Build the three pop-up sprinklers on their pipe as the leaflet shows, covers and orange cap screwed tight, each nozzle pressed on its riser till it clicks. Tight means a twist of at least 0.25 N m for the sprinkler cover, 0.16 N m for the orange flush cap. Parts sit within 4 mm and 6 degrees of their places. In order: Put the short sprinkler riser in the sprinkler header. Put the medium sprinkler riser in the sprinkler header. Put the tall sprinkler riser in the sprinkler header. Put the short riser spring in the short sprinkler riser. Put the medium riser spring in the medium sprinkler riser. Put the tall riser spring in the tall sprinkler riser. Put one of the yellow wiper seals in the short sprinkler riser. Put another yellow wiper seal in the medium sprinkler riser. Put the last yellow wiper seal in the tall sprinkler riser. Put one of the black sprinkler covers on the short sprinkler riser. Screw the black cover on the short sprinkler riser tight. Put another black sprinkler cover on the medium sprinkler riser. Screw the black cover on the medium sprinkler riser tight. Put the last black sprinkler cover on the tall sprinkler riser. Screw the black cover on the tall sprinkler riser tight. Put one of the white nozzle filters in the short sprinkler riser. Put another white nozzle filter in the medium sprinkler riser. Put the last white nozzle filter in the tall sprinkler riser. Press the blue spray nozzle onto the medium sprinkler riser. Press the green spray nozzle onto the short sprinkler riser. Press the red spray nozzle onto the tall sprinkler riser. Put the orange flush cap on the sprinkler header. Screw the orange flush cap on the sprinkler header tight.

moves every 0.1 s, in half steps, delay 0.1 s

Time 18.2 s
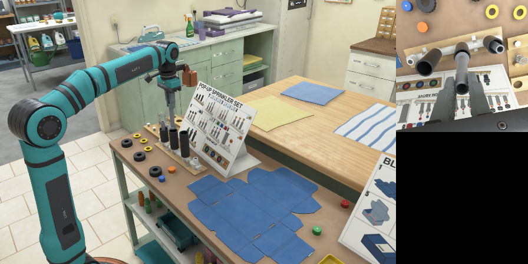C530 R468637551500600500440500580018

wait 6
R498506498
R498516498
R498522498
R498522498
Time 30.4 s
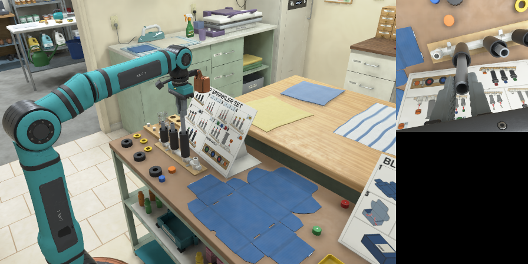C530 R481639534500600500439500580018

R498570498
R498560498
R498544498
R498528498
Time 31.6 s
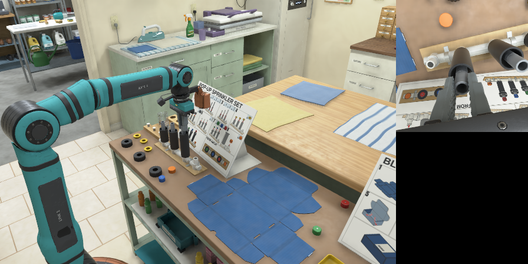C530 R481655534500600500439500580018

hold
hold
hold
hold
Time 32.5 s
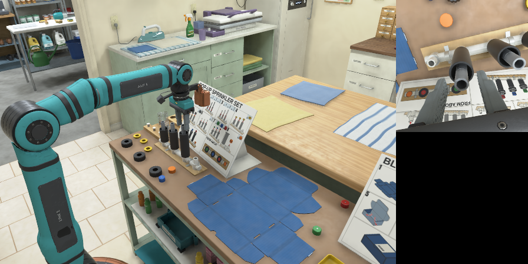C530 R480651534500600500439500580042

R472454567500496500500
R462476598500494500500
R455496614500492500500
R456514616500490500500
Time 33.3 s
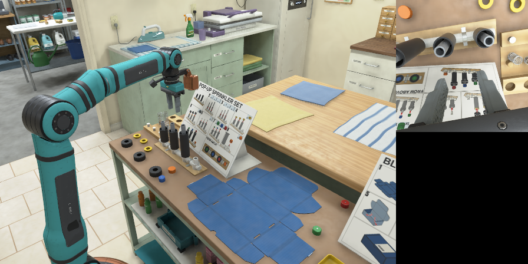C530 R469647565500600500433500575042

R457552608502490500500
R461560604502490502500
R462568596502490502500
R469578585502492502500
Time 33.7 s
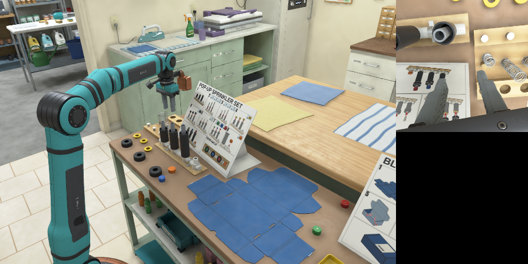C530 R462656584500600500429501570042

R474588566500494500500
R482582546502496500500
R490566523502496500500
R495542508
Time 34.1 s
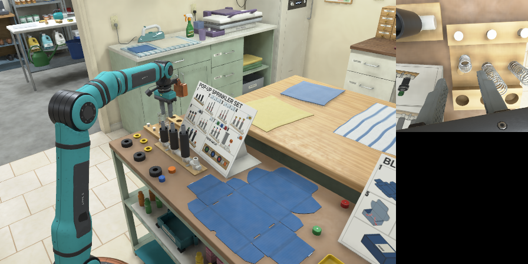C530 R457671598500600499426501567042

hold
hold
hold
hold
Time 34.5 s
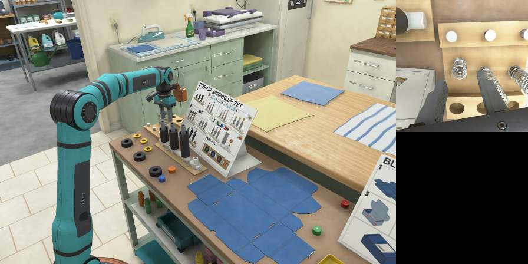C530 R456676599500600500425500566042

hold
hold
R502498498
hold
R502498498
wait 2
R502510496
R502524496
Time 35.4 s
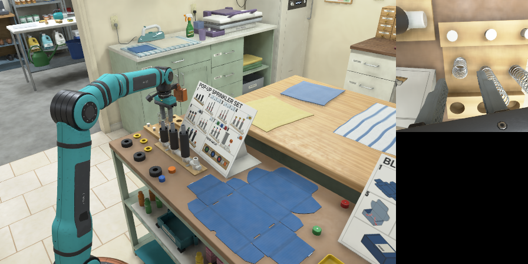C530 R456677599500600500425500566042

R504534496
R502534496
R502528496
R500524496
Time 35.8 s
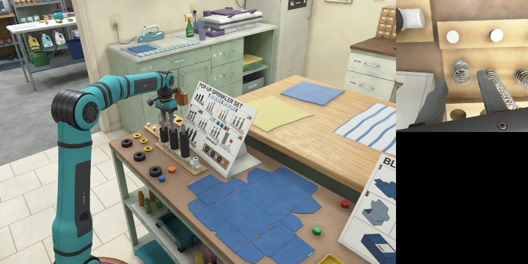C530 R457683599500600500425500566042

hold
hold
hold
hold
R500498498500500500477
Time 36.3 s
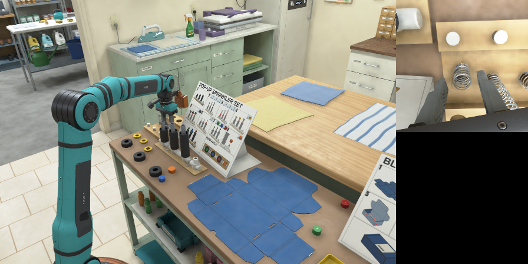C530 R457685598500600500425500566042

hold
hold
hold
R500488500
R500472500
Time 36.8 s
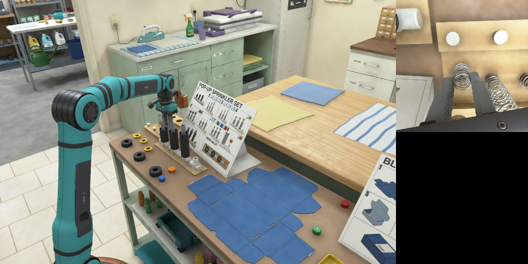C530 R457685598500600500425500566025

R500446498500500500490
R498420496500502500500
R497398488500506500500
R498384480500510500500
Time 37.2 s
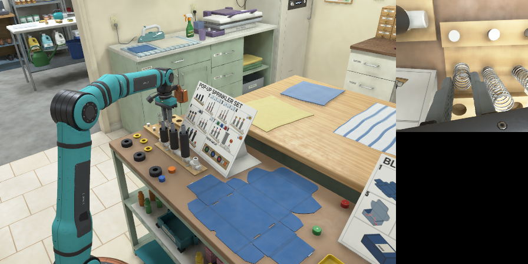C530 R457675598500600500425500567024

R497380464500512500500
R497382444500514500500
R493396422500516500500
R494412404498516500500
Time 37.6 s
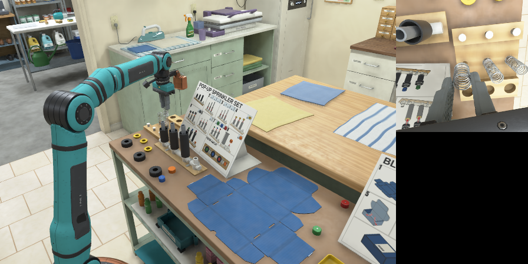C530 R457655592500600501431500572024

R491440392498516500500
R493470388498514500500
R492500404500510500500
R495522438500506500500
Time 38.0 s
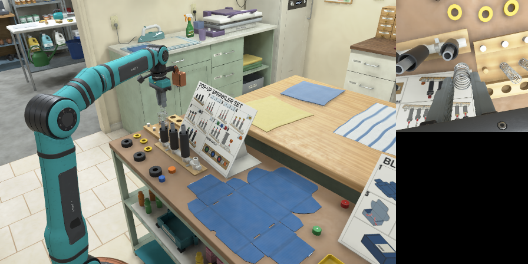C530 R455645573500600500438500579024

R498528472
R499520492
hold
hold
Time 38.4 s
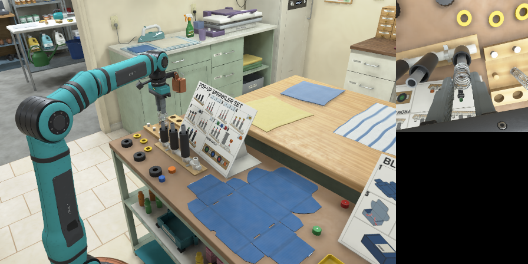C530 R455650568500600500439500580024

hold
hold
R500508500
R498516498
R498522498
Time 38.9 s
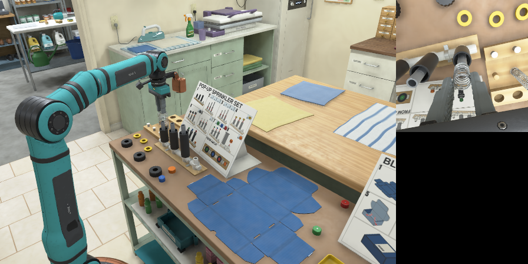C530 R455650568500600500439500580024

R498520498
R500524498
R500534500
R500550498
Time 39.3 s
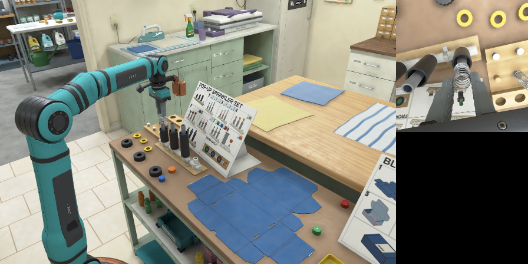C530 R455654568500600500439500580024

R500560498
R500562498
R498556498
R498542498
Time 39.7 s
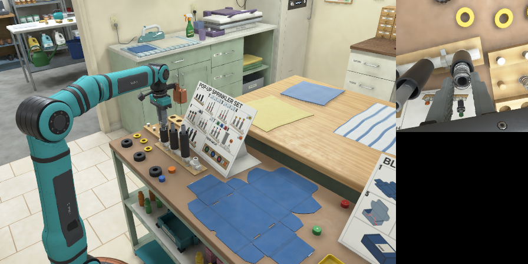C530 R455664568500600500439500580024

R498528498
hold
R500504498
hold
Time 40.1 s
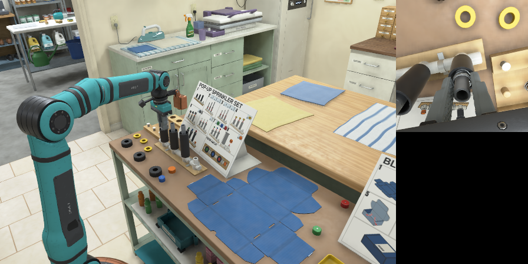C530 R455671568500600500439500580024

hold
R500498498500500500517
hold
hold
hold
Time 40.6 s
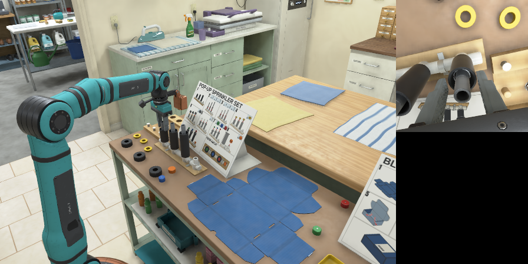C530 R455671568500600500439500580041

R498488500
R498472500
R498450500
R498428500
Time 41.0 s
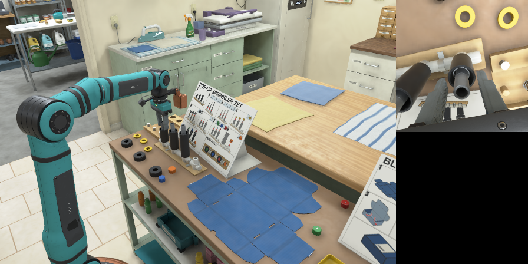C530 R455668568500600500439500580041

R494420523
R487426561
R480448600
R478474622
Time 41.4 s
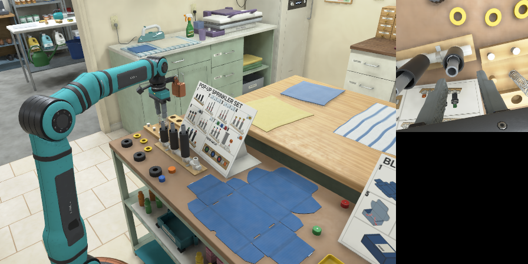C530 R454655574500600500439500580041

R475496629
R473512631
R473522631
R475532629
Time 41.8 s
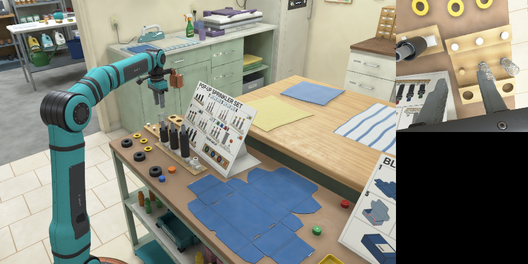C530 R449655597500600500439500580041

R476544620
R477556608
R483560582
R490556551
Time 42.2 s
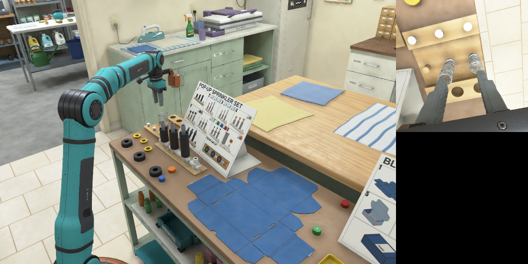C530 R445663618500600499439500580041

R496540522
R499518506
hold
hold
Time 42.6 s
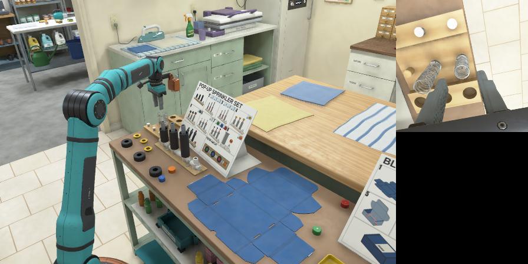C530 R444670623500600500439500580041

R502512498
R502524498
R502534498
R500534498
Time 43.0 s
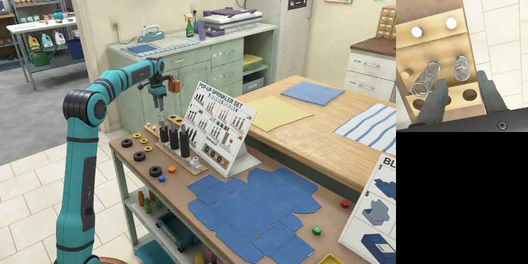C530 R444673623500600500439500580041

R500530498
R500524498
R500512498
hold
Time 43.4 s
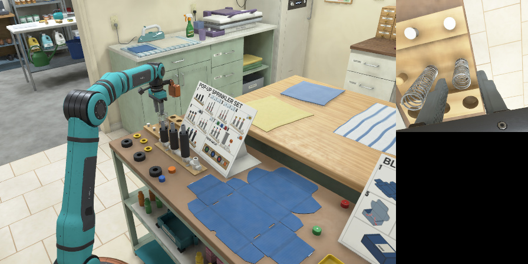C530 R444679624500600500439500580041

R500498498
hold
hold
R502498498500500500477
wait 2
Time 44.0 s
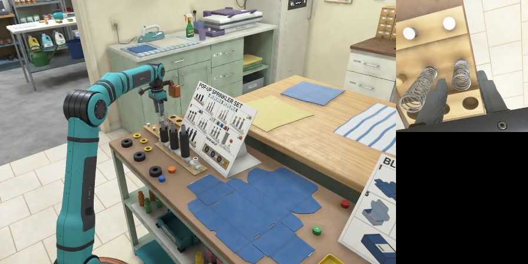C530 R444679624500600500439500580033

R500496498
R500486498
R500470498
R500444496500500500490
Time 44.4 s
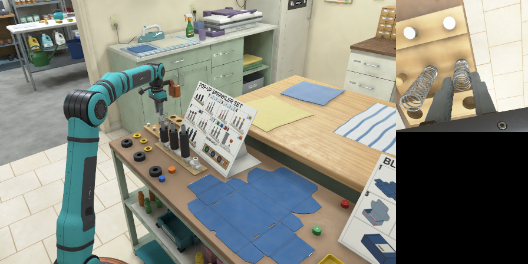C530 R444678624500600500439500580025

R499420494
R503398488
R508384475
R515380459
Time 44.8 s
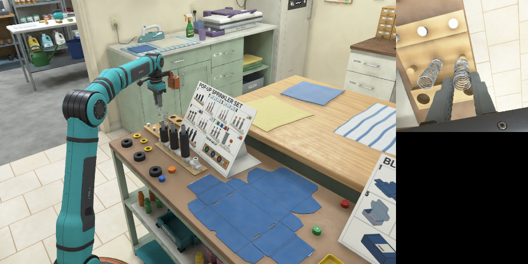C530 R444664623500600500439500580025

R519384440
R524394424
R528408407
R531422397
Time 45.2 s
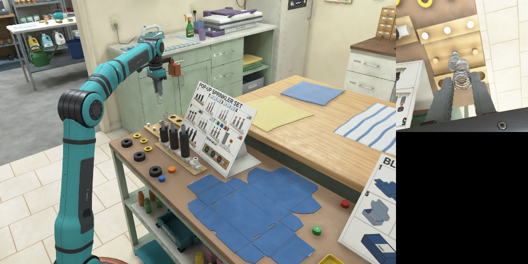C530 R448645612500600500439500580025

R537434389
R536446385
R538454380
R538464376
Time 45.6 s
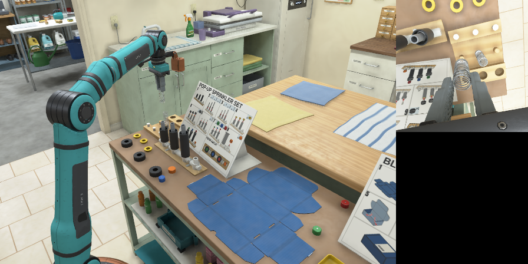C530 R454634593500600500439500580025

R538472374
R539482372
R539490372
R538504378
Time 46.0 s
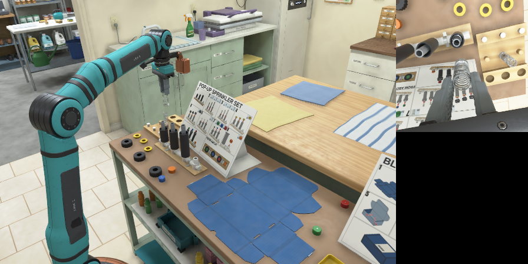C530 R461629571499600500439499580025

R535522387
R527536411
R515542445
R506534475
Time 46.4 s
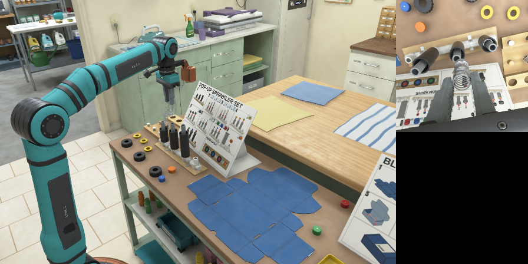C530 R467634552499600500440499580025

R501520494
hold
hold
R498496498
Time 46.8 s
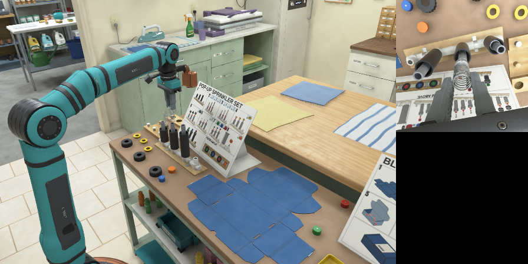C530 R468637551500600500439500580025

hold
hold
hold
R496498498
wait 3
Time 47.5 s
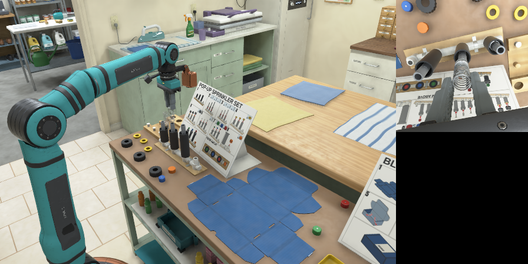C530 R468637551500600500439500580025

hold
R500506500
R500514500
R500520500
R498520498
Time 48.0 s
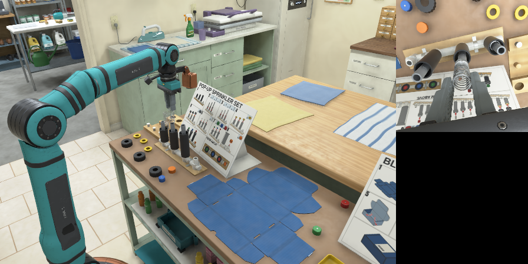C530 R468639551500600500439500580025

R498526498
R498534498
R498548498
R500560498
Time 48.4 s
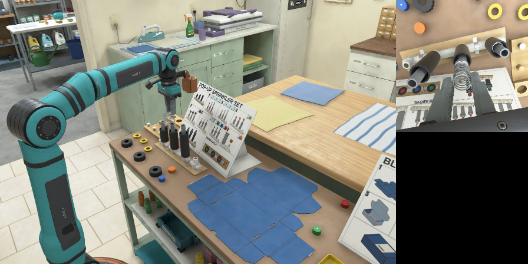C530 R468644551500600500439500580025

R498568498
R500568500
R498564500
R498556498
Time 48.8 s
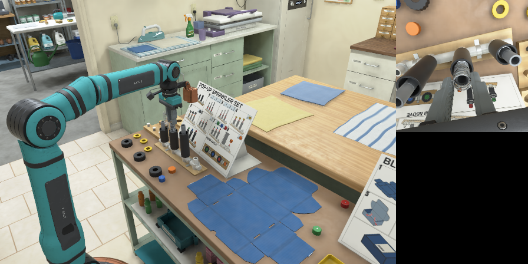C530 R468657551500600500439500580025

R498542498
R498526498
R500512498
hold
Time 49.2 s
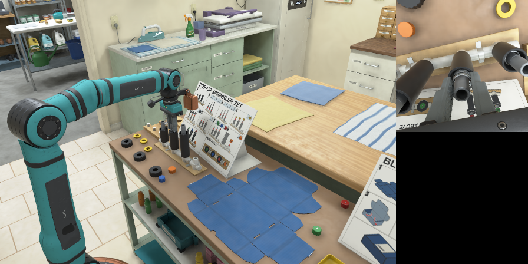C530 R468664551500600500439500580025

hold
hold
R498498498500500500517
hold
hold
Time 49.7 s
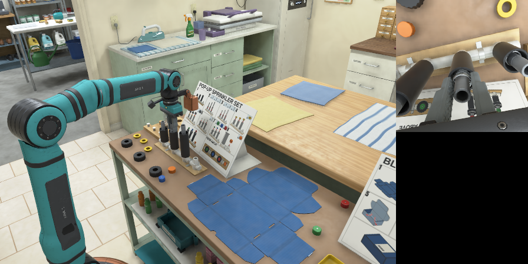C530 R468665551500600500439500580026

hold
R498494500
R498482500
R500464500
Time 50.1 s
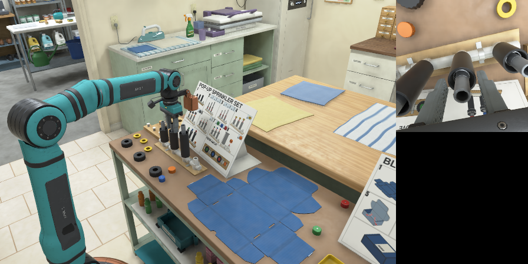C530 R468664551500600500439500580042

R500444498
R498430504
R491426533
R481432566
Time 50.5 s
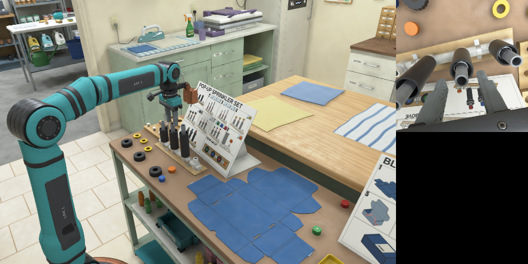C530 R468656551500600500439500580042

R474452599500500500500
R471474613
R470496621
R468508621
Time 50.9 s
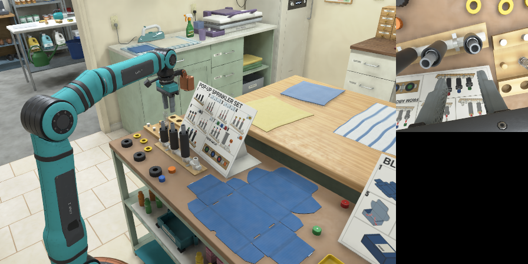C530 R464647569500600500439500580042

R468514621
R470520621
R470528619
R472538615
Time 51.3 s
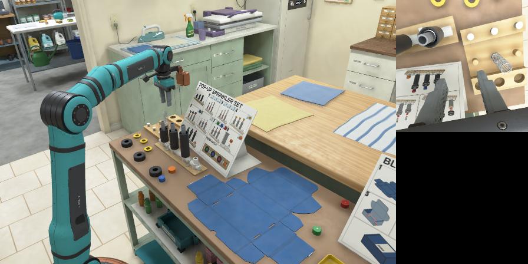C530 R458650590500600499439501580042

R475548603
R477556588
R485554559
R491544533
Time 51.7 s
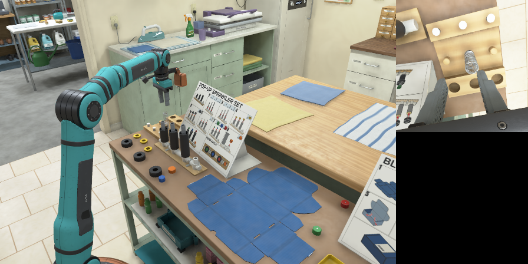C530 R454659609500600499439501580042

R497524508
hold
hold
R500498498
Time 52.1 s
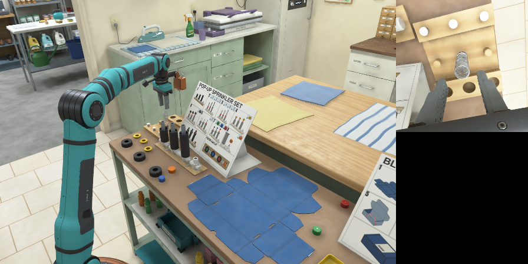C530 R453664611500600500440500580042

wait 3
R502498498
hold
hold
R502510498
R502522498
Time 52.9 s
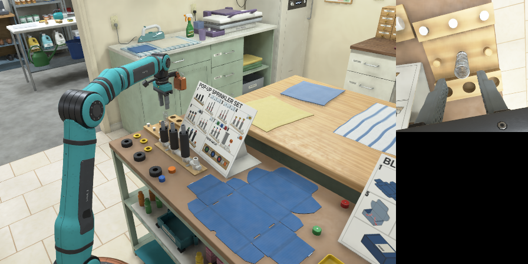C530 R453664611500600500439500580042

R502534498
R500534498
R500530498
R500522498
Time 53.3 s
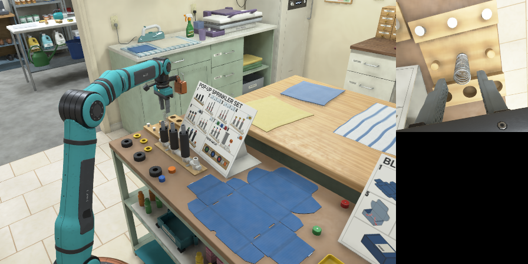C530 R454670611500600500439500580042

R500512498
R500504498
hold
hold
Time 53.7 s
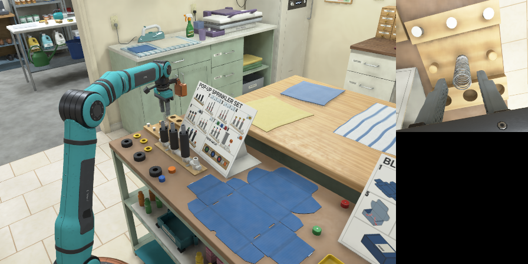C530 R454673611500600500440500580042

R500498498500500500477
hold
hold
hold
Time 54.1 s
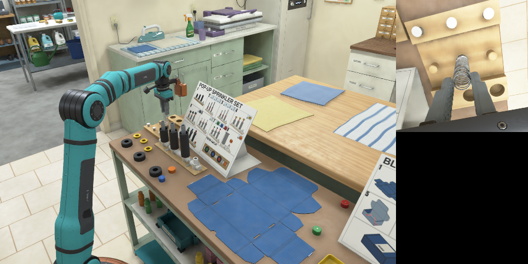C530 R454673611500600500440500580025

R500494498
R500480498
R500460498502500500490
R500432496
R501412494
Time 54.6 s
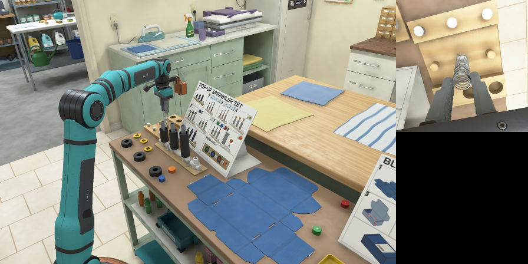C530 R454670611500600500440500580025

R505392486
R508382475
R513380459
R517384444
